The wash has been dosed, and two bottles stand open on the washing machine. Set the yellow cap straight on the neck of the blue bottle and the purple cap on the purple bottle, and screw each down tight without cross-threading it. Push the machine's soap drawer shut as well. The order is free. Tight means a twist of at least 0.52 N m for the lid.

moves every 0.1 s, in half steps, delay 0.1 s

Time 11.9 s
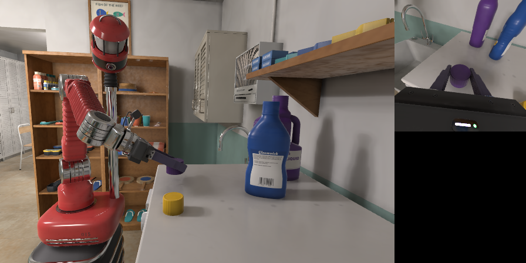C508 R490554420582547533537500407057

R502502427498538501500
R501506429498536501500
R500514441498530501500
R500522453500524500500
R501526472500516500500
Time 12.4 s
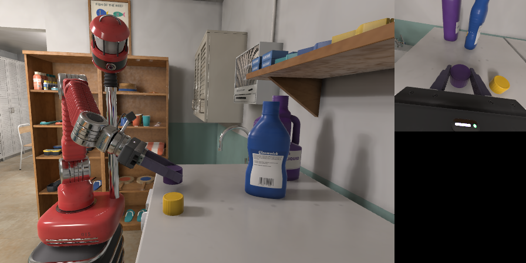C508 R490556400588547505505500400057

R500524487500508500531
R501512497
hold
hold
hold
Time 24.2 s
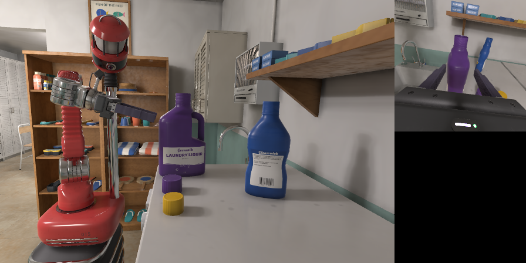C508 R465519426595529514514500401088

R515580426497500515500
R520582426499502514500
R521582428499504514500
R520580431498504513500
R519570438498504510500
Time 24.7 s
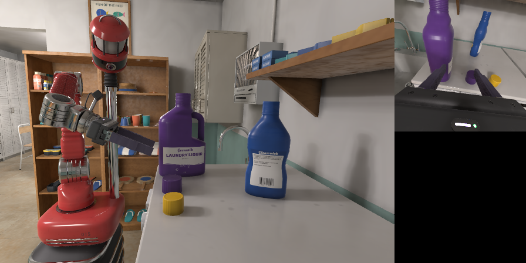C508 R469539409591540513514500401088

R517558448498504510500
R513544461
R510530472500502504500
R505514484499502503500
hold
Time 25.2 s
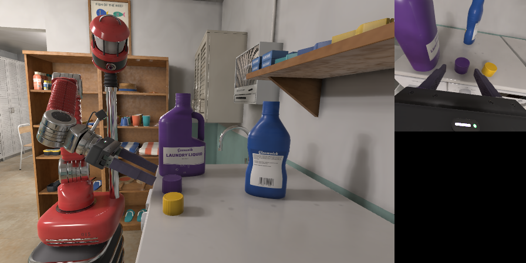C508 R473554396588546511512501401088

hold
hold
R515506503
R535516506
R551520507
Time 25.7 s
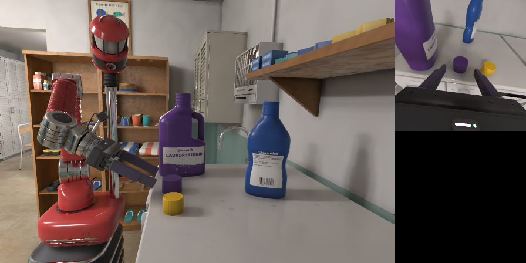C508 R476556396588547510512500401088

R556520507
R550516505
R541510505
R531504504
R522500504
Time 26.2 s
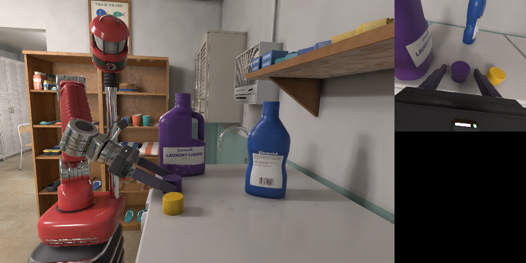C508 R488560397588547510512500401088

hold
hold
R500498500
R500498500500500500460
R501498502500500500460
R501498502500500500460
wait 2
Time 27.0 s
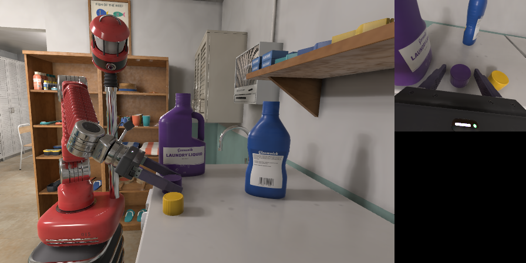C508 R490561398588547510511500401088

hold
hold
hold
R498496501500500500460
R498496501500500500460
R500498500500500500460
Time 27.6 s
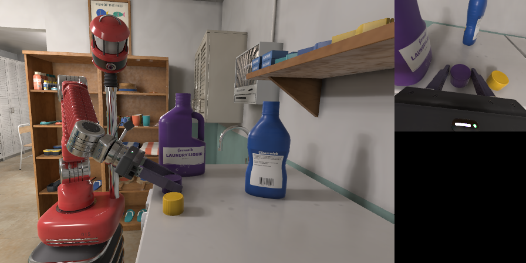C508 R490560398588547510511500401063

R500498500500500500460
R500498500500500500490
R500498500500500500490
R500498500500500500490
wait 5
R500474500
R498446501500498500500
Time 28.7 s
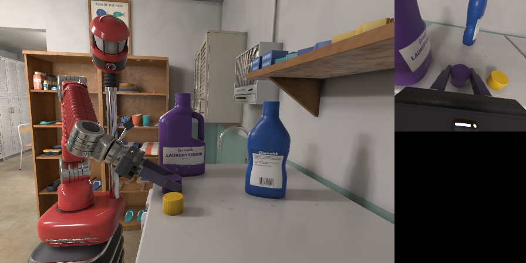C508 R490559397588547510511500401056

R496416500500492500500
R493398499500488500500
R490390503500482500500
R488388507500478500500
R490390510500476500500
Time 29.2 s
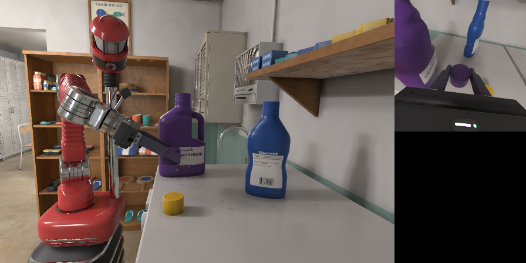C508 R489536398586548519522500402056

R492390518500476500500
R495392530501474497500
R497392538501474497500
R500396547501474497500
R502400555502474499500
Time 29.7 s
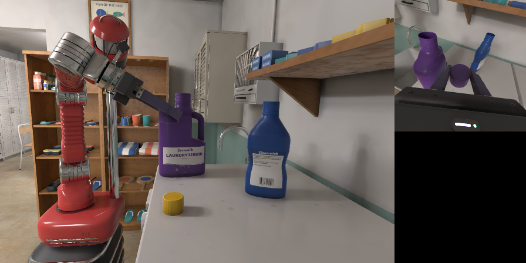C508 R487508404579548537543500410056

R505406565502472499500
R506414576504472498500
R510424587503470496500
R515436592501470497500
R521460586502474499500
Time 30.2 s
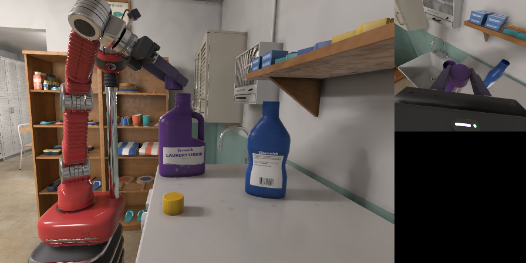C508 R488485426566548557566500424056

R524480575502482499500
R523498556502488499500
R520506537
R514506518
R504500507
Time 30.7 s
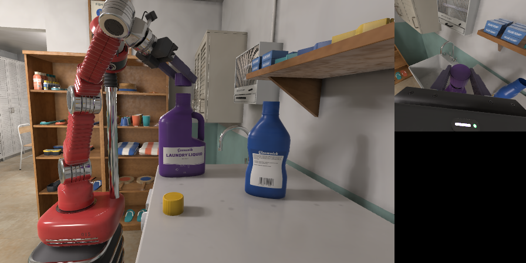C508 R494484439561547564573500431056

hold
hold
hold
R497500499503500496500
R496502497508500494500
R495502498509500491500
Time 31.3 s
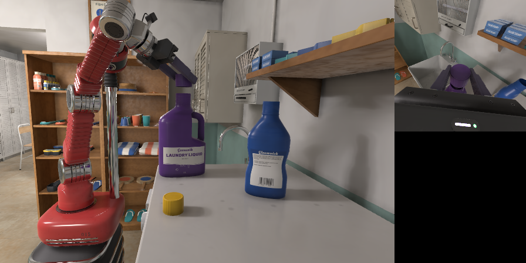C508 R493484439561545565573500431056

R495504498509500491500
R495504498508500494500
R495504496508500494500
R496502497509500491500
R495504498510500490500
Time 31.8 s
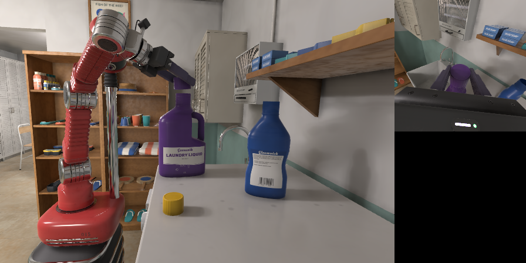C508 R492486438565534568573500431056

R495504498512500489500
R495504496510500490500
R499504498506500494500
R501504502
R503502505
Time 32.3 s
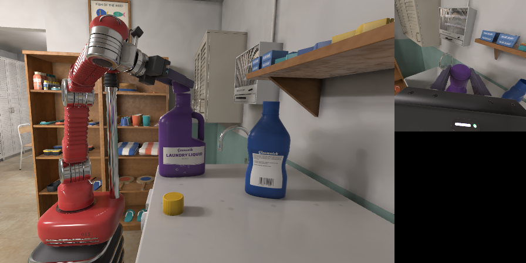C508 R491487437567524570572500431056

R506500508
R507500510
R507500510
R507502510495500503500
R509508509486500512500
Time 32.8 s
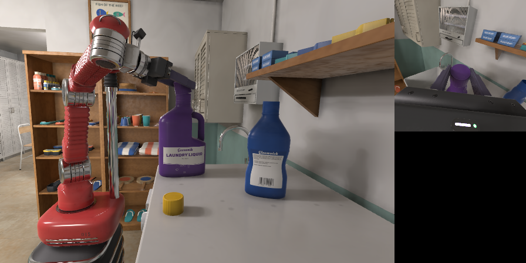C508 R493488439567525570573500431056

R507514505479500520500
R504516503479500520500
R501514502483500516500
R499512498490500510500
R497512499
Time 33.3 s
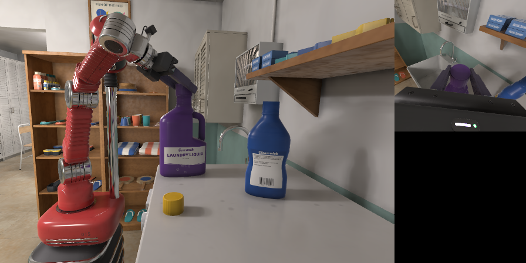C508 R494492440561546565573500431056

R498510501498500501500
R498508501
R498510501
R498510501
R498510501
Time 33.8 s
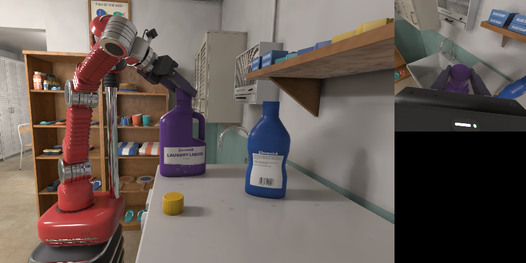C508 R494495440561546564573500431056

R497510499
R498510501
R498510501
R498510501
R500498500
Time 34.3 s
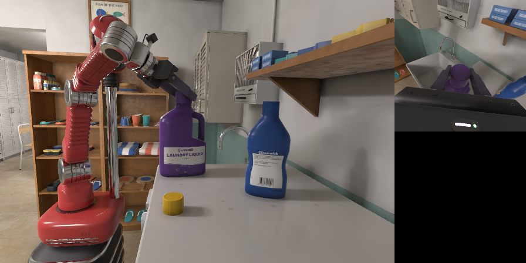C508 R494498440561547564573500431056

hold
hold
hold
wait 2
R500498500500502500500
R499500498500508500500
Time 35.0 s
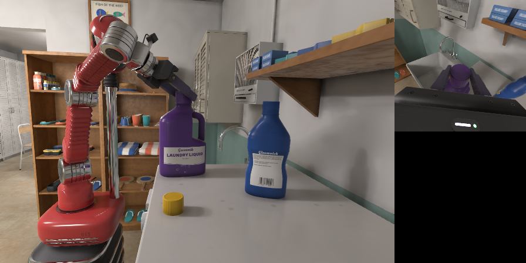C508 R494498440561547564573500431056

R501504497499516503500
R503508496499526503500
R503510494499536503500
R503510494499540503500
R503510494499540503500
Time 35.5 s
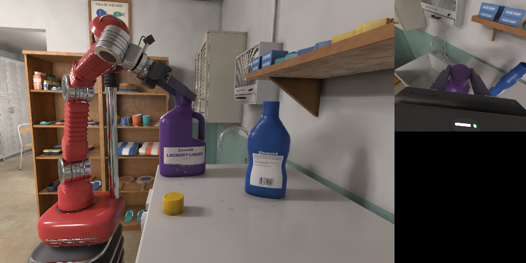C508 R495498439573547549556500417056

R503510494500538504500
R503510494500540504500
R502510495499540503500
R502510495499540503500
R502512495500540504500
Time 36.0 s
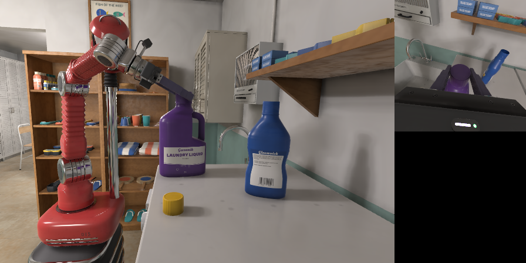C508 R495498437586547521524500403056

R502512495500540504500
R500512496500540504500
R500514496500540504500
R500514496500540504500
R500516496503538505500
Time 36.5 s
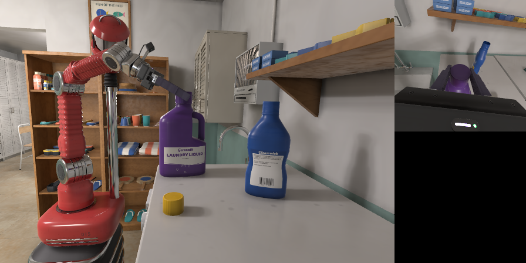C508 R495498435588547489487500401056

R499516494503536505500
R497516495503536505500
R497516495503536505500
R497516495502536504500
R497516495502536504500
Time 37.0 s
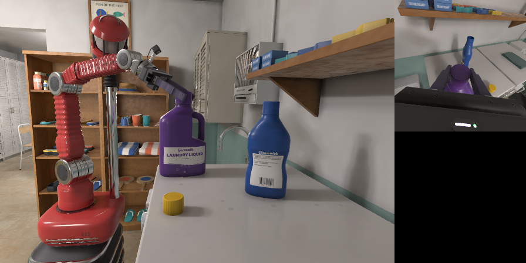C508 R495498434579548461456500410056

R497514495502538504500
R496514493502538504500
R494512494502540504500
R495512496501540502500
R495510496501540502500
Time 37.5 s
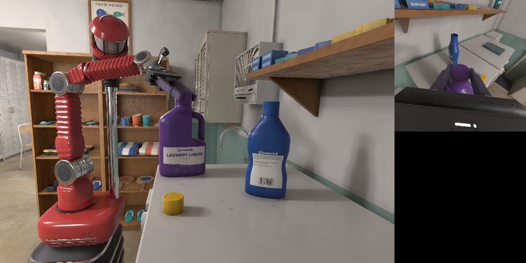C508 R494498432561548437428500430056

R496510497501540502500
R496510497501540502500
R496510497501540502500
R496510497501540502500
R496508500501540502500
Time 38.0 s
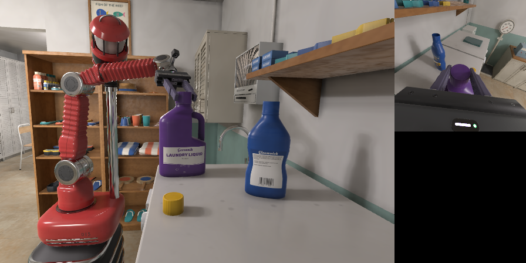C508 R492498431535548419408500460056

R496506500500540500500
R496502502498534501522
R499500503498520501500
R501498502
R501496502
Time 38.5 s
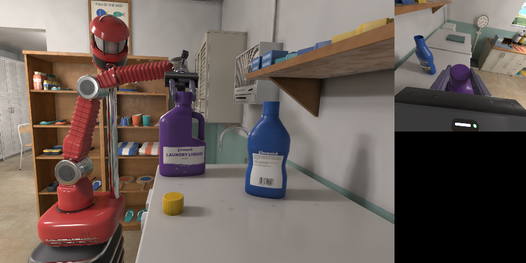C508 R491498431513547413401500486056

hold
hold
R500498500
hold
hold
R502498499500490500500
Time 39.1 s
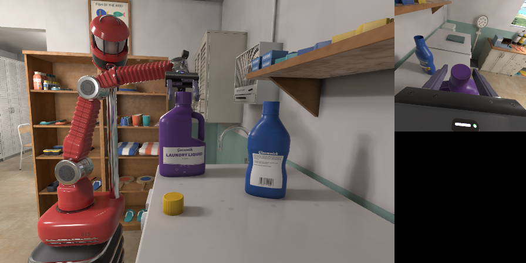C508 R491498431513547413401500486078

R503498501500480500500
R503498501502470499500
R505500502502464499500
R507498501503460501500
R508500502503460501500
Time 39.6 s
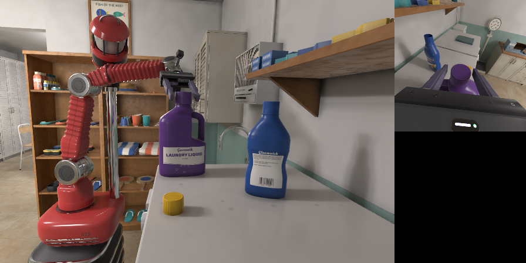C508 R492498431529547417406500467078

R507500501503460501500
R510502502505460502500
R512500501506460503500
R512502501505460504500
R510502502505462504500
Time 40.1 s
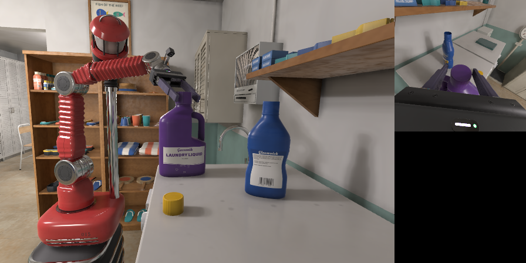C508 R494499431556550434424500435078

R513504502505462504500
R515504503505462504500
R515504503503462505500
R516504505503460505500
R518506508503460505500
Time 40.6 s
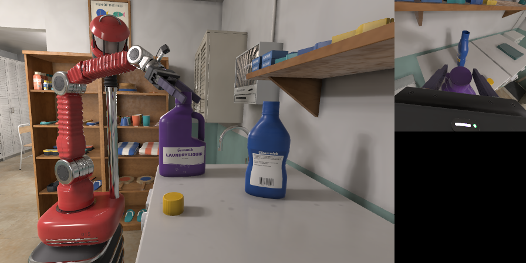C508 R498500432573555459451500413078

R519506510503460505500
R518506513501460506500
R516506514501460506500
R517508516501462506500
R517508518501462506500
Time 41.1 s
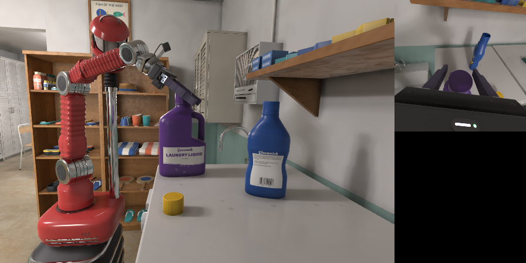C508 R503503435579560490488500401078

R515508519501460506500
R511508521500460504500
R509510522500462504500
R509510525498462505500
R507510526499462507500
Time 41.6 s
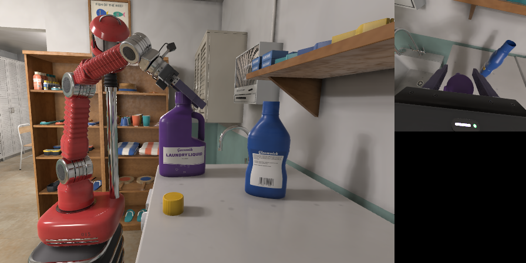C508 R506505439576564515520500402078

R503508528500460504500
R501508527500460504500
R497508529497460504500
R493508529497462504500
R490506528499462503500
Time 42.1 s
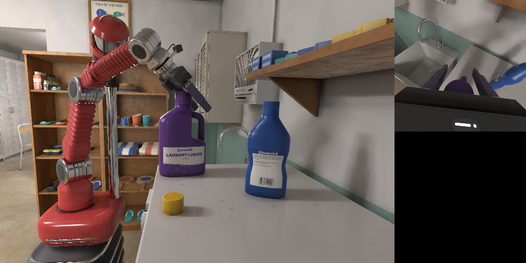C508 R506508446563568539553500415078

R488506524499460503500
R485504524501460502500
R482502521501462502500
R483500516500470500500
R488498511500478500500
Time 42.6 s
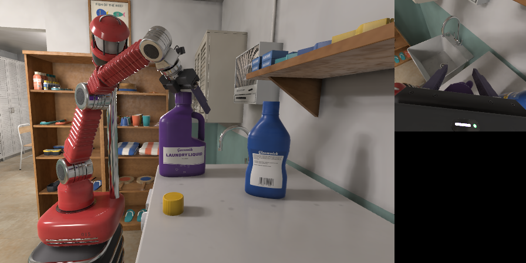C508 R503510453544569557579500439078

R492498506501486502500
hold
R501498502500500500500
hold
hold
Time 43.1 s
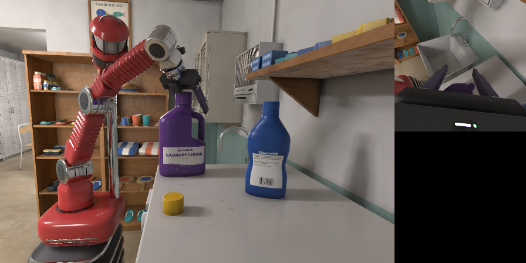C508 R501510454537570561585500448078

R499506503502500499500
R498512505502500499460
R497508504500500500460
R499504503500500500460
hold
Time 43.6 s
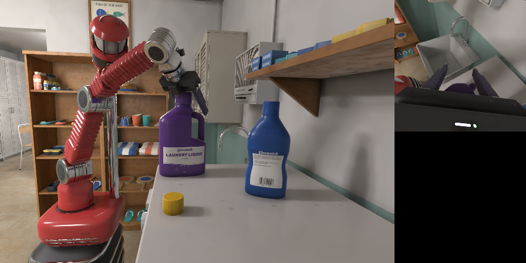C508 R501511455537569561585500448078

hold
R503500501502502499460
R501500502502502499460
R501500502504500498460
R503502501504502498490
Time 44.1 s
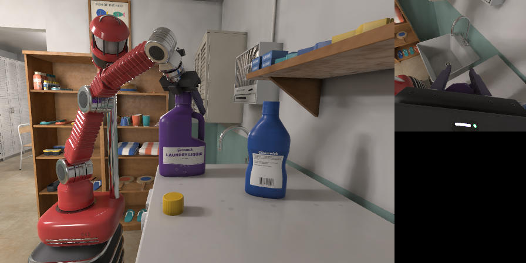C508 R501511455537570561585500448057

R506504499504508498490
R511506499505514497490
R519508492507524496500
R526512489508534494500
R526512486506538494500
